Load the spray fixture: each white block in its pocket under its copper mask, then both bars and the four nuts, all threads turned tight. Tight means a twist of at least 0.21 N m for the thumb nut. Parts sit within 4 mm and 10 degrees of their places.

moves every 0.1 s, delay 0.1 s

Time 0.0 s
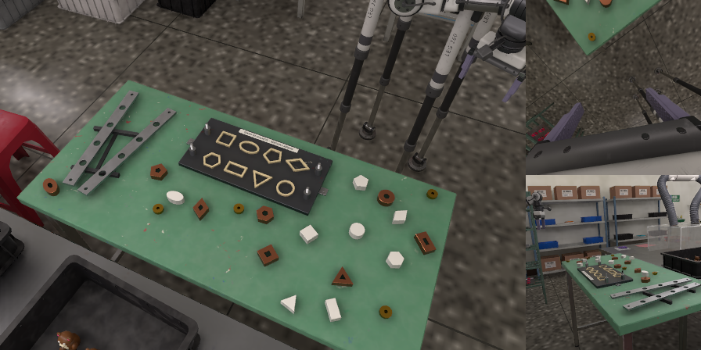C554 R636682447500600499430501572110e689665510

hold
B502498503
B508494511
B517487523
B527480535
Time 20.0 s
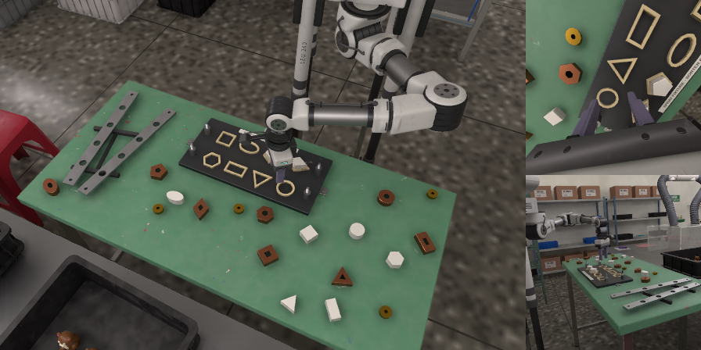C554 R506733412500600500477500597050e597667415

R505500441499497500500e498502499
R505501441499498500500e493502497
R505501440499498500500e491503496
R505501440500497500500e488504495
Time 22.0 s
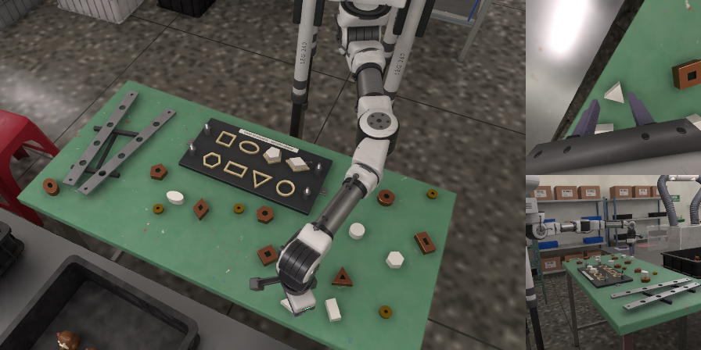C554 R513743331500600499466501594050e562680407

R499507500
R499513500
R499517500
R500514500e496503499
R500509500e498502500
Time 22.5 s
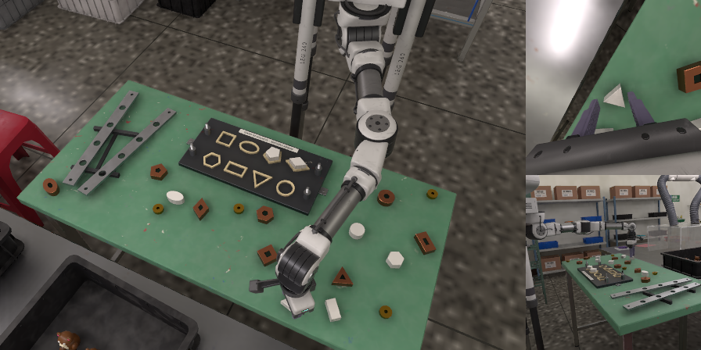C554 R513748330500600499466501594050e561683407

Re500500500
hold
R500499500500500500460
R500499500500500500460
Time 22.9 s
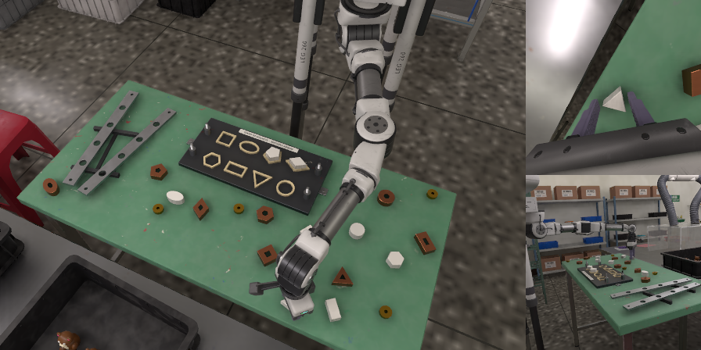C554 R513749330500600499466501594050e561683407

R500500500500500500460
hold
R500500500500500500460
R500500500500500500490
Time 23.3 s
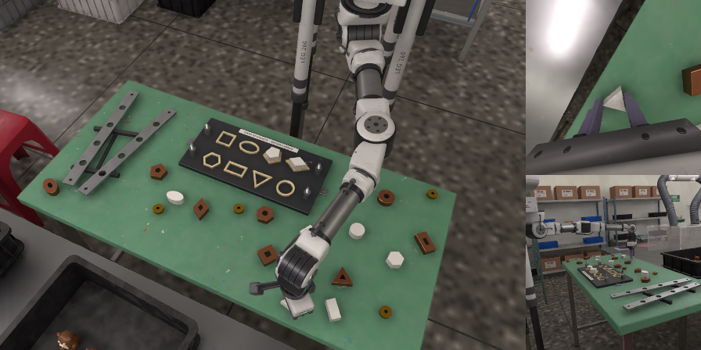C554 R513749330500600499466501594034e561683407

R500500500500500500490
R500500500500500500490
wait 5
R500488502500501500500
R498477507500504500500
R495469520500507500500
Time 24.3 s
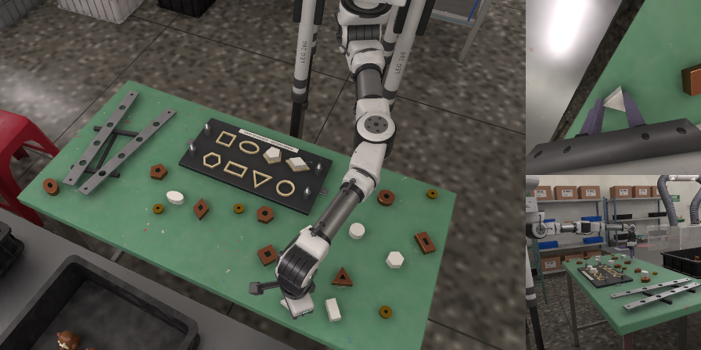C554 R513748331500600499466501594034e561682407

R492470535500511500500e534479501
R491476546500512500500e540481504
R490483552501513500500e535485505
R488490554501513500500e528489505
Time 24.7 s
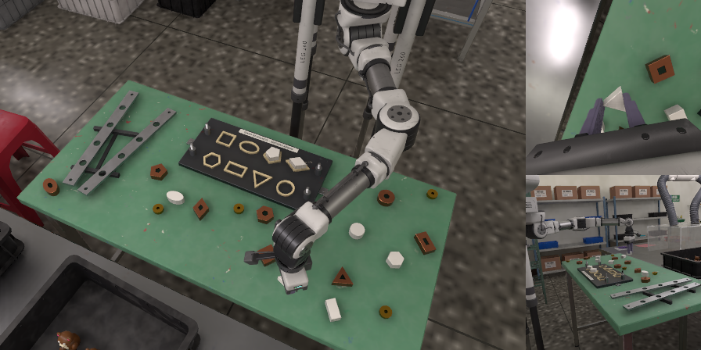C554 R510736345500600498481502598034e577673408

R487494555501513500500e523493505
R488497555501513500500e520495505
R488498555501513500500e515495504
R488499555501513501500e511496503
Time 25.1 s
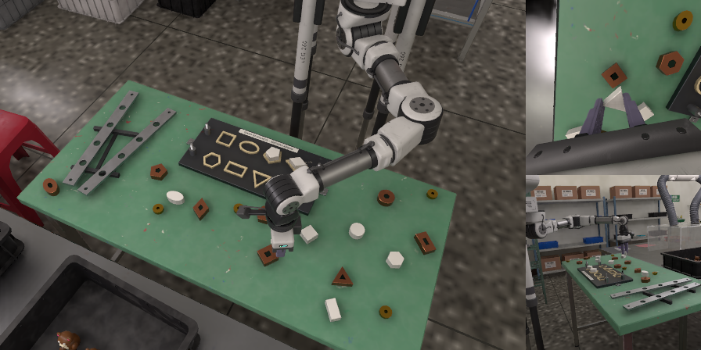C554 R505733367500600498499502600034e586670410

R488500555501514501500e510498503
R488500555501513500500e507499502
R488501555501513500500e500500500
R488502555501513500500e499498500
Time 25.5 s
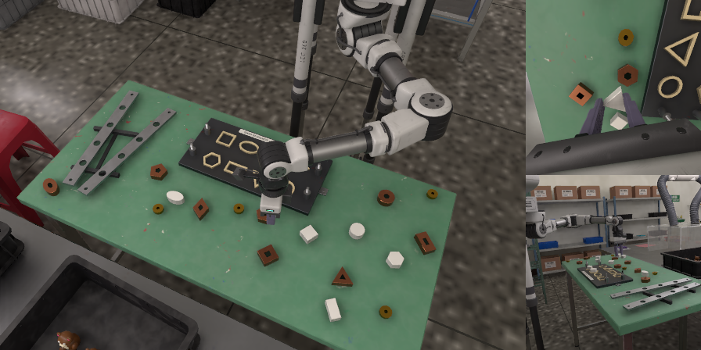C554 R501733387500600499515501599034e589670411

R488504554500513500500
R489506552500513500500
R489508548501512500500
R491512540501509500500e489503497
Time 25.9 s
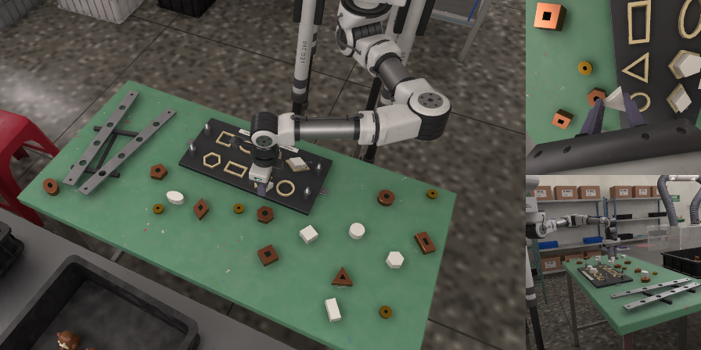C554 R496735409500600498533502594034e587670411

R493515531500507500500e488503497
R496516518
R498515508
R500510501
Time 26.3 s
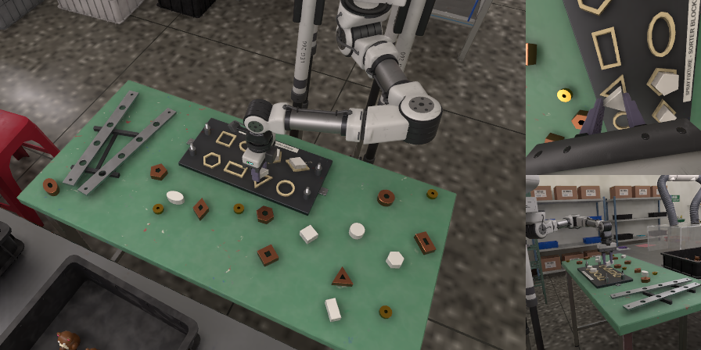C554 R494741422500600499543501590034e583672409

hold
hold
hold
R500501499
R500503499
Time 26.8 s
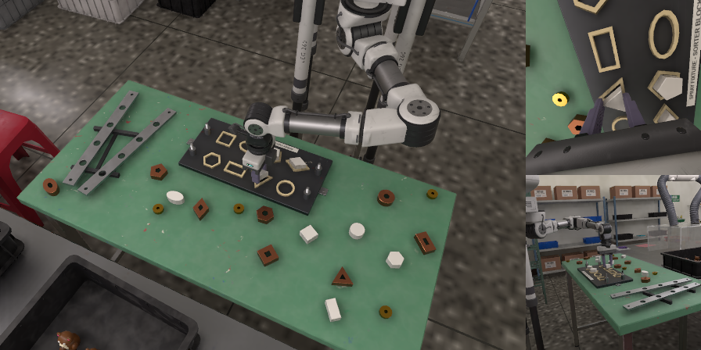C554 R494743422500600499543501590034e583673409

R500505500
R500506500
R500506500
R500506500
